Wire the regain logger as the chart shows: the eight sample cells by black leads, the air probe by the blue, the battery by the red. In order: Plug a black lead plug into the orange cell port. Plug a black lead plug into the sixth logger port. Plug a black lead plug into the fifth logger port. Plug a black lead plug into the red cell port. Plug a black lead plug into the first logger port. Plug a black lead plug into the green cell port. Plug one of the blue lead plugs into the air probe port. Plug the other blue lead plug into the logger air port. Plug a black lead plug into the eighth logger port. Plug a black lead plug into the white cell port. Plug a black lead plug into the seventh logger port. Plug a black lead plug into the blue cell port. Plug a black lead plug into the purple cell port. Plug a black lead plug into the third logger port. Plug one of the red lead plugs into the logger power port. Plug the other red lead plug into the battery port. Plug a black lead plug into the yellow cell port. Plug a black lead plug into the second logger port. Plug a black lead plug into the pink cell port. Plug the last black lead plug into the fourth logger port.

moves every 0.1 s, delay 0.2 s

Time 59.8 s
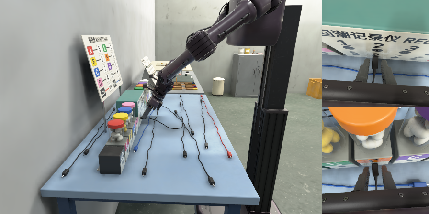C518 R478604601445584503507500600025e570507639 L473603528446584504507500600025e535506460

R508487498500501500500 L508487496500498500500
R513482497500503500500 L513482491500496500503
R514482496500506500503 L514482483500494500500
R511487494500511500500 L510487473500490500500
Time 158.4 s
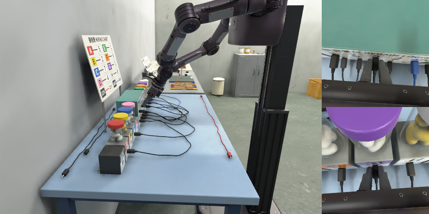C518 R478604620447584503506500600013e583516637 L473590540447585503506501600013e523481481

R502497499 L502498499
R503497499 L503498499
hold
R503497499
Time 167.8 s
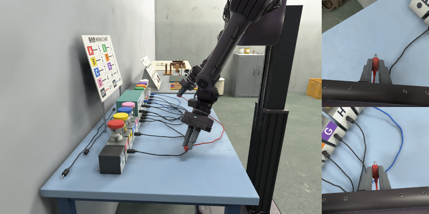C518 R525596615444580522569531565013e613502651 L517597432460584464433500575013e559474411

R474495475496487503500 L475496493500513500500e510499495
R475496475496487503500 L476496493500513500500e509501496
R475496474495487503500 L475496493500513500500e506500497
R475496474495486503500 L476496493500513500500e505501498
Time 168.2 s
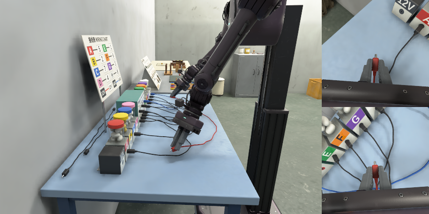C518 R513595603437577505553538576013e609506649 L506596428453584473450500586013e563473408

R475495475495486502500 L476496494500513501500e503502499
R476495474495487502500 L476496493500513501500e503502499
R476496474495487502500 L476496493500513500500e501503500
R476496474495487502500 L477496493500513500500e499503501
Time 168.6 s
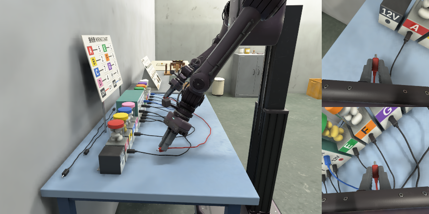C518 R501593592435575486535546582013e603511646 L494594425448584483468500595013e566473407

R476495475495487502500 L477496494500513500500e497504502
R476495475495487501500 L476495494500513500500e495506503
R478498476495488501500 L477496494500512500500
R480501476496489501500 L477497495500512500500
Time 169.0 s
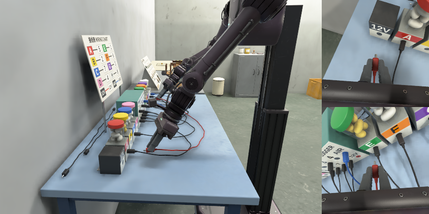C518 R490592580438571468517552583013e594515641 L483593422446584493488500599013e565475408

R484506477497492500500 L479502496500510500500
R487511479498495500500 L483508496500508500500
R491517480499497500500 L487516498500505501500
R494520481 L491521500500502501500
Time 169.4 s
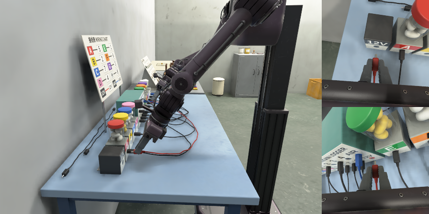C518 R481595569442569457506557582013e584519634 L473595420446584502504500600013e559478411

R496517486 L495520501500501500500
R498512491 L497514501
R499506496 L500507501
hold
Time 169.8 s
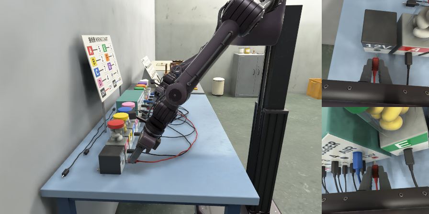C518 R479603562443569456505557582013e580523627 L470604420446584504506500600013e554484417

hold
hold
hold
hold
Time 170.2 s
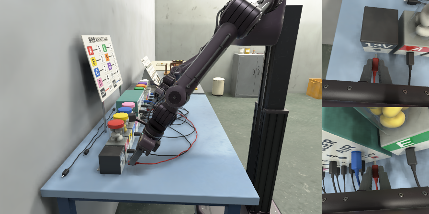C518 R479603562443569456505557582013e580523626 L470604419446584503506500600013e554485417

R501499501 L501498502
R501499502
hold
L501498501
hold
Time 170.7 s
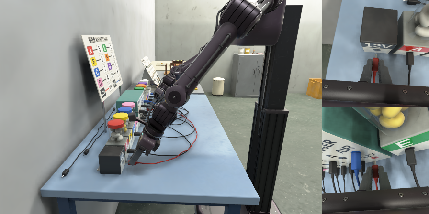C518 R479603562443569456505557582013e580523626 L470604420446584503506500600013e554485417

hold
R500499501 L500499501
R498499501 L497499502
R497499501 L496499502
R497499501 L496499501
R497499501 L497498501
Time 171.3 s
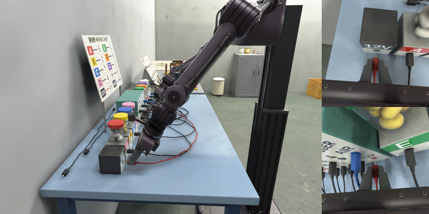C518 R478603562443569456505557582013e579523626 L469604420446584504506500600013e553485418

R497499501 L497498501
R497499502 L497498501
R495499502 L496498501
R494499502 L494499501
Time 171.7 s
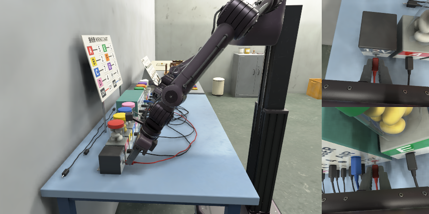C518 R476603562443569456505557582013e577523625 L467604420446584504506500600013e552486419

R494499502 L493499501
R492499502499501501500 L492499501
R490499502 L491499501
R489499502 L490499501
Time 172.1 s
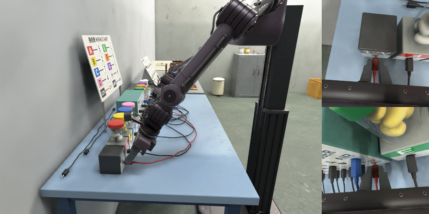C518 R476603563443569455505557582013e576523624 L466604420447585504506500600013e551486420

R489499502 L488499501
R490499502 L489499501
hold
R492499502 L493498501
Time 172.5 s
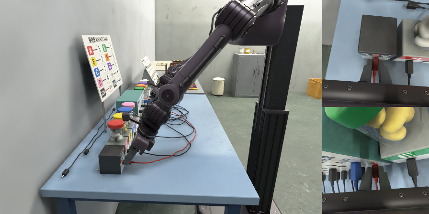C518 R474603563444569455505558582013e575523623 L465604420447585504506500600013e550487421

R494499502 L495498501
R496499502 L496498501
R498499502 L498498501500500502500
R500499502 L500498501
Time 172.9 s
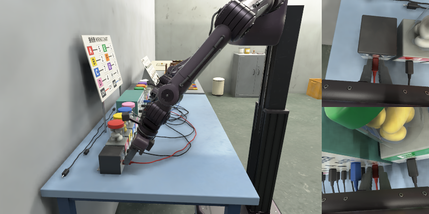C518 R474603563444569455505558582013e575523624 L465604420447585503506500600013e550487421

R502499501 L502498500
R503498502 L503498500
hold
hold
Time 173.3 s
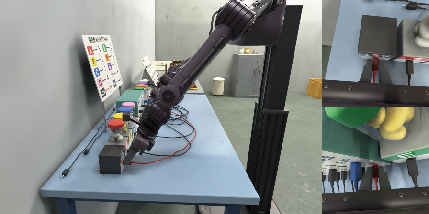C518 R474603563443569455505558582013e576523624 L465604420446584504507500600013e551486419

R503499502500500500514 L503498501500500500514
R503499502500500500507 L503498501500500500512
hold
L502498501
